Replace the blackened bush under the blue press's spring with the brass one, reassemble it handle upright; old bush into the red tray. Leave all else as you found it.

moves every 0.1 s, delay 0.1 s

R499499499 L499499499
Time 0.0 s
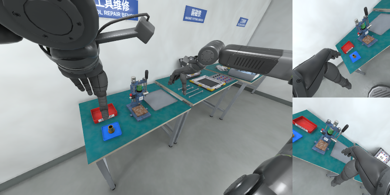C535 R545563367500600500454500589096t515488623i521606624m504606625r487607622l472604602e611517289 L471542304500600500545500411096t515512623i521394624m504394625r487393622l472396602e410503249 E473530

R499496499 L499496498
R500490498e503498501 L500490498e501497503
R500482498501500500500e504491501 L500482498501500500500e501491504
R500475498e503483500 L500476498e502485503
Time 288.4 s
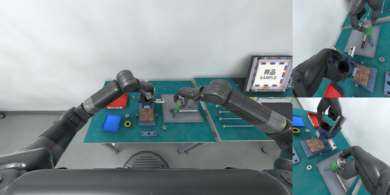C552 R548616329500600500449500586028t515525624i525568625m506568625r490543556l478542550e625583265 L501616340500600500434500425038t515480625i524426625m506426626r490460566l479461559e418600294 E500552

Rt504530490i496483495m500486495 Lt500492498i500504499m500505498r500500499
Lt501484496i499510499m500508497r500500497l500500498
Lt502477494i499512498m500512496
L499497498r500500497l501500497
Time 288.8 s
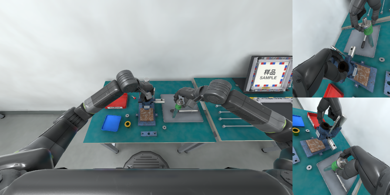C552 R548616329500600500449500586029t516525624i523569626m506568626r490543556l478542550e625583265 L501616340500600500434500425035t515477624i524428625m506426626r490460564l479461558e418600294 E500552

L499494499t501485497i499507499m500511497r500500497
L499492499r500500497l501500498
Lr500500497l500500498
Lm499509497r500500497l500500498
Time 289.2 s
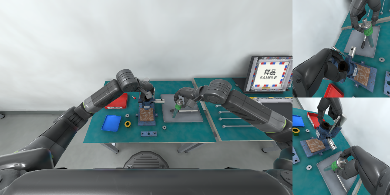C552 R548616329500600500449500586029t516525624i523569626m506568626r490543556l478542550e625583265 L501615339500600500434500425034t515477624i524428625m507428626r490460561l480461555e418600295 E500552

Ll500500498
Lr500499497l500499498
L499496499
L499492499
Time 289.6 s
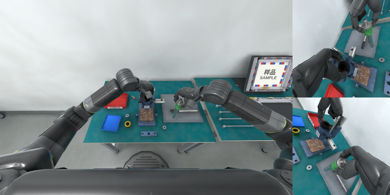C552 R548616329500600500449500586029t516525624i523569626m506568626r490543556l478542550e625583265 L501614340500600500434500425034t515477624i524428625m506428626r491459558l479460553e418599295 E500552

L499488499t501484496i499508498r499499499l500499499
L499487499
Rt501530489 L499486499t501481495i499509498m500510496r499499499l500499499
L499486498t501479494i499510498m500511496r500498499l500499499
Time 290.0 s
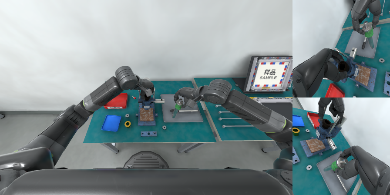C552 R548616329500600500449500586029t516525624i523569626m506568626r490543556l478542550e625583265 L501610340500600500434500425034t515477624i524429625m506428625r490458557l478459552e419598297 E500552

L499486498t502478494
L499485499
L499487499
hold
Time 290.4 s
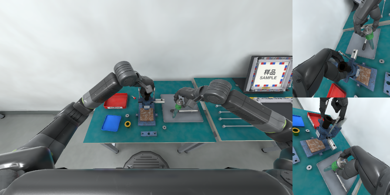C552 R548616329500600500449500586029t515525624i523569626m506568626r490543556l478542550e625583265 L501605340500600500434500425033t515477624i524429625m506428625r490457556l478458551e420595299 E500552

hold
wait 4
L499499499
hold
hold
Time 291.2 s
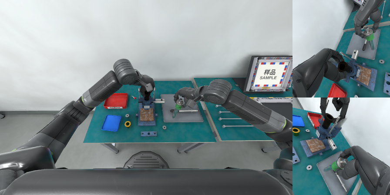C552 R548616329500600500449500586029t515525624i523569626m506568626r490543556l478542550e625583265 L501605340500600500434500425033t515477624i524429625m506428625r490457556l478458551e420595299 E500552

hold
L499482499
L498467498
L494461492
L487470484
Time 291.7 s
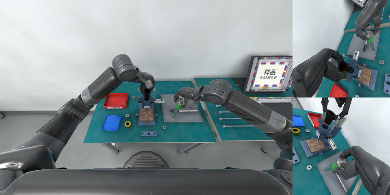C552 R548616329500600500449500586029t515525624i523569626m506568626r490543556l478542550e625583265 L500596339500600500434500425033t515477624i524429625m506428625r490457556l478458551e421590303 E500552

L475482475
L464492471
L459503475500499500500
L459511486499498500500
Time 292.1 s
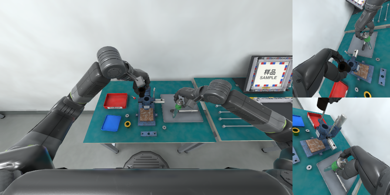C552 R548616329500600500449500586029t515525624i523569626m506568626r490543556l478542550e625583265 L492590331500600501434500425033t515477624i524429625m506428625r490457556l478458551e414590300 E500552

L460523505499495500500t501478494i498511498
L462533522500493500500
L462540532500492500500
L463541535500492500500
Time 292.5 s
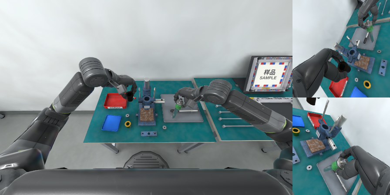C552 R548616329500600500449500586029t515525624i523569626m506568626r490543556l478542550e625583265 L474602334500600500440500420033t515477624i524429625m506428625r490457556l478458551e397595285 E500552

L463540535500492500500
L462541535500491500500
L462541535501491500500
L462541536501491500500
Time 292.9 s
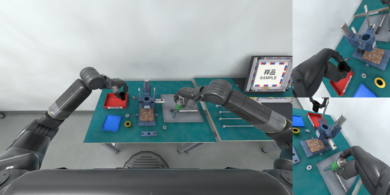C552 R549616329500600500449500586029t515525624i523569626m506568626r490543556l478542550e625583265 L459619349500600499450499413033t515477624i523429625m506428625r490457556l478458551e393598277 E500552

L463540535501491501500
Rt503529490m500485494 L464540536501491500500
L464541535501492500500
L466538533501492500500
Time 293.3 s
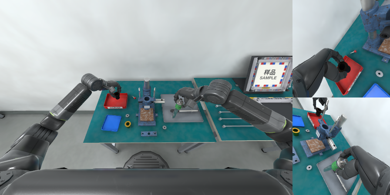C552 R549616329500600500449500586029t515525624i523569626m506568626r490543556l478542550e625583265 L443637364500600499461500408033t515477624i523429625m506428625r490457556l478458551e394601276 E500552

L479523521
L493507508501498500500
hold
L501497499
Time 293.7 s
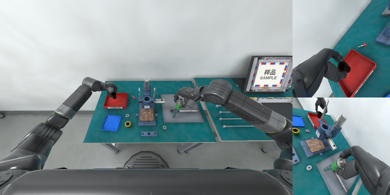C552 R549616329500600500449500586029t515525624i523569626m506568626r490543556l478542550e625583265 L436646371500600500467500406033t515477624i523429625m506428625r490457556l478458551e396602277 E500552

hold
hold
L500512499501500500500
L500526499502500500500
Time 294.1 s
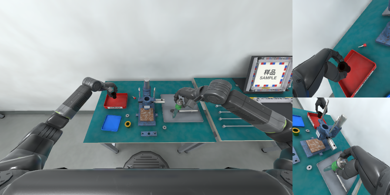C552 R549616329500600500449500586029t515525624i523569626m506568626r490543556l478542550e625583265 L436646371500600500467500406033t515477624i523429625m506428625r490457556l478458551e396602277 E500552

L500534497
L500530498502500500500
L500523498
L500514499
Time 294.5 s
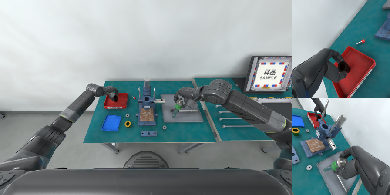C552 R549616329500600500449500586029t515525624i523569626m506568626r490543556l478542550e625583265 L436659371500600502467502406033t515477624i523429625m506428625r490457556l478458551e399606274 E500552

L500506499
hold
hold
Lt502484496i499509498m501508498
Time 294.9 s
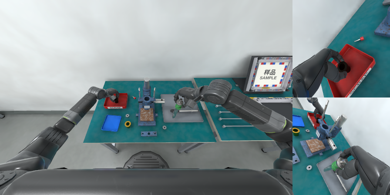C552 R549616329500600500449500586029t515525624i523569626m506568626r490543556l478542550e625583265 L436662371500600503467502406033t514477624i523429625m506428625r490457556l478458551e400607274 E500552

L499499499t501494499i500503499m500503499
Lt500501500i500499500m500499500
Lt500501500i500499500
Lt500501500i500498500m500498500
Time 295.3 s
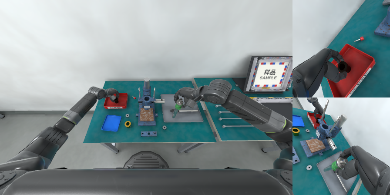C552 R549616329500600500449500586029t515525624i523569626m506568626r490543556l478542550e625583265 L436662371500600503467502406037t514478624i524428625m506426625r490457556l478458551e400607274 E500552

Lt500502500i500498500m500498500
Lt500506500i499494500m500495500r500501501l500501501
Lt500507500m500494500r500501502
Li500496500m500497500r500502506l501502505
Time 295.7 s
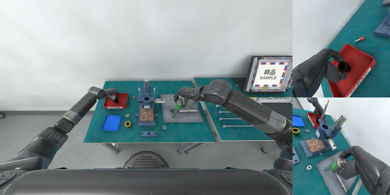C552 R549616329500600500449500586029t515525624i523569626m506568626r490543556l478542550e625583265 L436662371500600503467502406045t514482624i523423625m506422626r490457556l478459551e400607274 E500552

Lr500501504l501501504
Lr500501507l501501506
Lt501500500r500501505
Lr500501503l500501503
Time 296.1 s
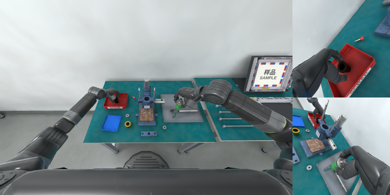C552 R548616329500600500449500586029t515525624i523569626m506568626r490543556l478542550e625583265 L436662371500600503467502406050t514486624i524421625m506420626r490459563l479461557e400607274 E500552

Lr500500502
Lr500500501l500500501
hold
hold
L500498499
L501498499
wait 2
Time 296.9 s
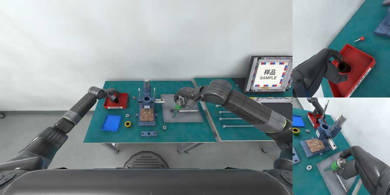C552 R549616329500600500449500586029t515525624i523569626m506568626r490543556l478542550e625583265 L436662371500600503467502406050t515486624i524421625m506420626r490460566l478461559e400607274 E500552

hold
L499484499
L499470499
L499461500
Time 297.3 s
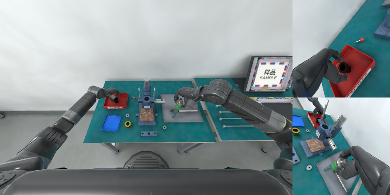C552 R549616329500600500449500586029t515525624i523569626m506568626r490543556l478542550e625583265 L436656371500600503467503406050t515486624i524421625m506420626r490460566l479461559e398605275 E500552

L502465495
L512479478
L523495459
L530504447499500500500e490509472
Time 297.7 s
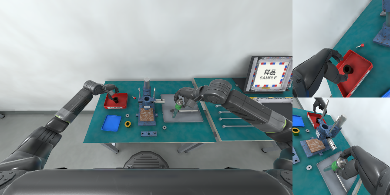C552 R549616329500600500449500586029t515525624i523569626m506568626r490543556l478542550e625583265 L441648363500600503467503406050t515486624i524421625m506420626r490460566l478461559e394605270 E500552

L530504446
L530505447
L530505447498500500500
L531505447
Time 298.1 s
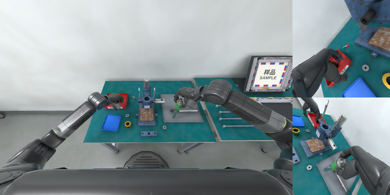C552 R549616329500600500449500586029t515525624i523569626m506568626r490543556l478542550e625583265 L453650341500600502467502406050t515486624i524421625m506420626r490460566l478461559e392609259 E500552

L530504448
L530504448
L528504451
L518502468499500499500
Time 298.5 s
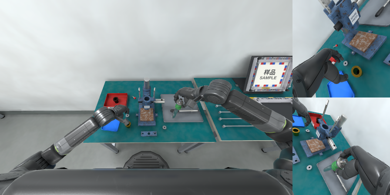C552 R548616329500600500449500586029t515525624i523569626m506568626r490543556l478542550e625583265 L466652321500600501467501406050t515486624i524421625m506420626r490460566l479461559e396615249 E500552

hold
L499500499
hold
L499500500
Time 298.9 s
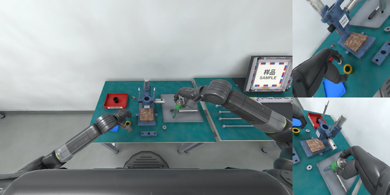C552 R548616329500600500449500586029t515525624i523569626m506568626r490543556l478542550e625583265 L467652317500600500467501406050t515486624i524421625m506420626r490460566l479461559e396615247 E500552

hold
hold
L499507500
L499515500
L499519500
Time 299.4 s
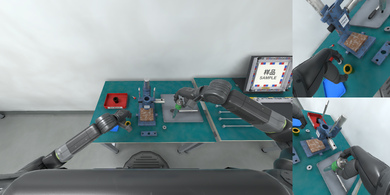C552 R548616329500600500449500586029t515525624i523569626m506568626r490543556l478542550e625583265 L467654317500600500467500406050t515486624i524421625m506420626r490460566l479461559e396616247 E500552

L499518500
L499518500
L499517500
L499511500
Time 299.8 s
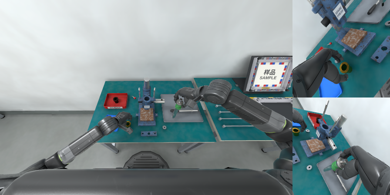C552 R548616329500600500449500586029t515525624i523569626m506568626r490543556l478542550e625583265 L467662318500600500467500406050t515486624i524421625m506420626r490460566l479461559e397617245 E500552

hold
hold
hold
hold
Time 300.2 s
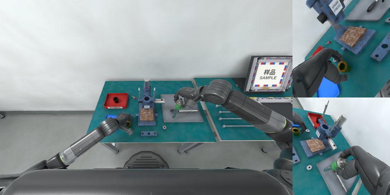C552 R548616329500600500449500586029t515525624i523569626m506568626r490543556l478542550e625583265 L467664318500600500467500406050t515486624i524421625m506420626r490460566l479461559e398617244 E500552

hold
hold
L499499501
hold
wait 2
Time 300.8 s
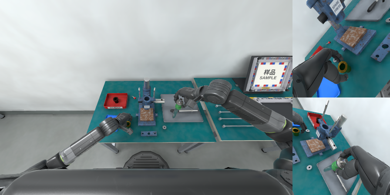C552 R548616329500600500449500586029t515525624i523569626m506568626r490543556l478542550e625583265 L467664318500600500467500406050t515486624i524421625m506420626r490460566l479461559e397617244 E500552

Lt500495500i500505500m500505500
hold
Lt500495500i500505500m500506500
Lt500496500i500505500m500506500
Lt500496500i500505500m500506500
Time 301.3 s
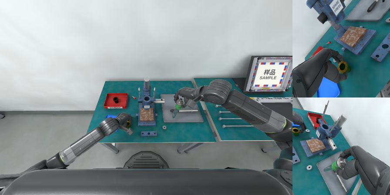C552 R548616329500600500449500586029t515525624i523569626m506568626r490543556l478542550e625583265 L467664318500600500467500406039t515481625i524427625m506427626r490460566l479461559e397617244 E500552

Lt500501500i500505500m500506500
Lt500495499i500503499m500503499
Lt501483496i499507498m500507497r500500497l500500498
Lt502471492i499511497m500511495l501500497
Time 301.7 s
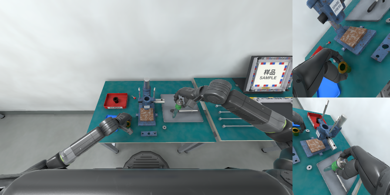C552 R548616329500600500449500586029t515525624i523569626m506568626r490543556l478542550e625583265 L467664318500600500467500406036t515480624i524429625m506430626r490460565l478461559e397617244 E500552

Lt502471492i498513497m500512495r500500497
L500493499t502471492i498514497m500514495r500500497l501499497
L500481500t502479495i498510498m500511496r500500497
L499471500t502480496i499510498r500500497l500500498
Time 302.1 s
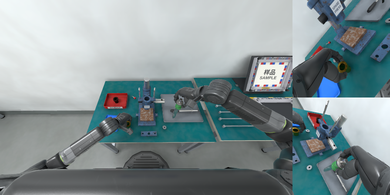C552 R548616329500600500449500586029t515525624i523569626m506568626r490543556l478542550e625583265 L467661318500600500467500406034t515479624i524430625m506430625r490460561l479460555e397617245 E500552

L499468500t502478494r500500497l500500498
L499474500t502475493i499512497m500512496l500500498
L500486500t502472492i498513496m500514495r500499497l500499498
Lt503471491i498514496l500499498
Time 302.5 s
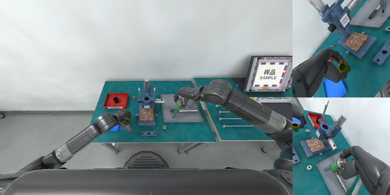C552 R548616329500600500449500586029t515525624i523569626m506568626r490543556l478542550e625583265 L467651318500600500467501406034t515479624i524430625m506430625r490460558l479460553e396615248 E500552

hold
Lr499499499l500499499
hold
L500495500500501500500
L506475503498503501500r500498499e502497521
L512452506497505502500
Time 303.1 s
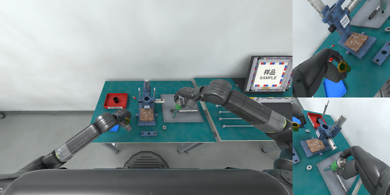C552 R548616329500600500449500586029t515525624i523569626m506568626r490543556l478542550e625583265 L467650318500600500466500406033t515478624i525430625m507430625r490458556l478458551e396615251 E500552

L517438508497507502500
L517437508496507502500
L517437508496507502500
L517437507496507502500e526480559
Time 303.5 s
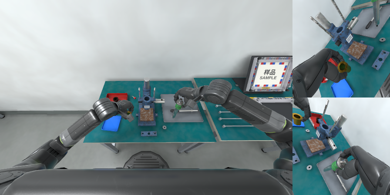C552 R548616329500600500449500586029t515525624i523569626m506568626r490543556l478542550e625583265 L474626321497600495458494409033t515478624i525430625m507430625r490457556l478458551e405612272 E500552

L516438507496507501500e516463561
L517439508496507501500e507446562
Ri498483495m500485493 L518448510497505501500e504440554
L522458513498504501500e507443543
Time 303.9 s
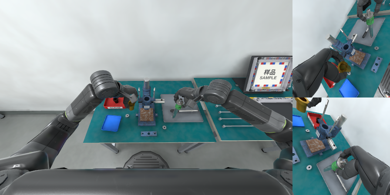C552 R548616329500600500449500586029t515525624i523569626m506568626r490543556l478542550e625583265 L481601324494599490449489415033t515478624i525430625m507430625r490457556l478458551e409593296 E500552

L527474519e512453532
L531487524499501500500e516464525
L531497527e521480518
L529502527e525492513
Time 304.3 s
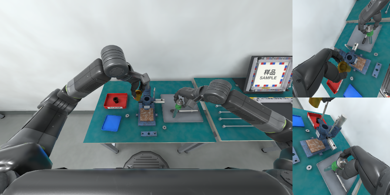C552 R548616329500600500449500586029t515524624i524568626m507568625r490543556l478542550e625583265 L493593333492599488447486416033t515478624i525430625m507430625r490457556l478458551e416577307 E500552

L520512521501498499500e518503505
L510522515501495499500
L502529507501491499500
L499529501501489500500t504472492
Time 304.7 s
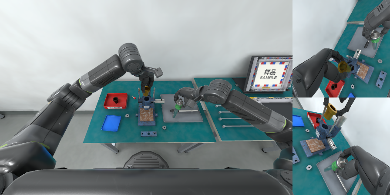C552 R548616329500600500449500586029t515524624i524568626m507568625r490543556l478542550e625583265 L500599341493599488451486414033t515478624i525430625m507430625r490457556l478458551e421581307 E500552

L498519499501492500500
hold
L499499499
hold
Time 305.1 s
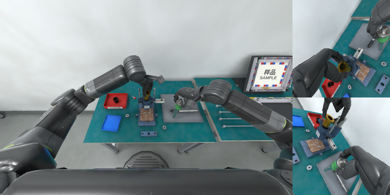C552 R548616329500600500449500586029t515524624i524568626m507568625r490543556l478542550e625583265 L500606341494599488459486410033t516479624i525430625m507430625r490457556l478458551e421584306 E500552

hold
hold
L499498498
hold
L499498498
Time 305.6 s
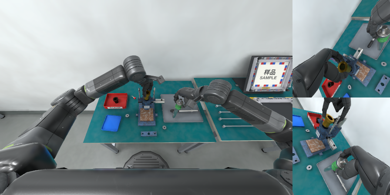C552 R548616329500600500449500586029t515524624i524568626m507568625r490543556l478542550e625583265 L500606341494599488459487410033t516479624i525430625m507430625r490457556l478458551e421584306 E500552

hold
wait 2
L499500498
L499502498
L500504498
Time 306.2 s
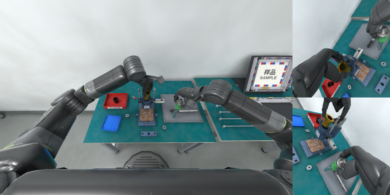C552 R548616329500600500449500586029t515524624i524568626m507568625r490543556l478542550e625583265 L500606341494599488459486410033t516479624i525430625m507430625r490457556l478458551e421584306 E500552

L500503499501500501500
L501501501
L501500503
hold
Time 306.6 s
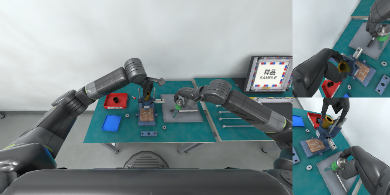C552 R548616329500600500449500586029t515524624i524568626m507568625r490543556l478542550e625583265 L501608341493599488459487410033t516479624i525430625m507430625r490457556l478458551e422584306 E500552

L499501499501500499500
L497500495507500496500
L495500491513500494500
L495500492511500495500
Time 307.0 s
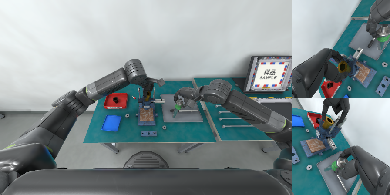C552 R548616329500600500449500586029t515524624i524568626m507568625r490543556l478542550e625583265 L501609341496600494459493409033t517479624i525430625m507431625r490457556l478458551e418587304 E500552

L497502496
L499502498
hold
hold
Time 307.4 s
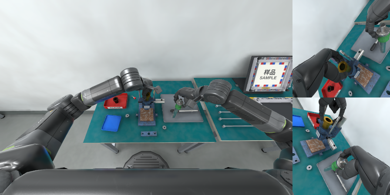C552 R548616329500600500449500586029t515524624i524568626m507568625r490543556l478542550e625583265 L500609340500600501459501409033t517479624i525430625m507430625r490457556l478458551e417588303 E500552

hold
hold
Lt502471491
hold
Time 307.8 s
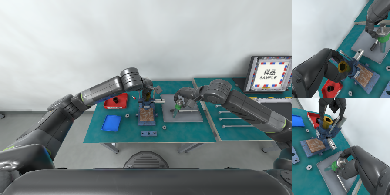C552 R548616329500600500449500586029t515524624i524568626m507568625r490543556l478542550e625583265 L501609340500600501459501409033t517479624i525430625m507430625r490457556l478458551e417588303 E500552

hold
hold
L498499499499500499500
L498498499498502497500
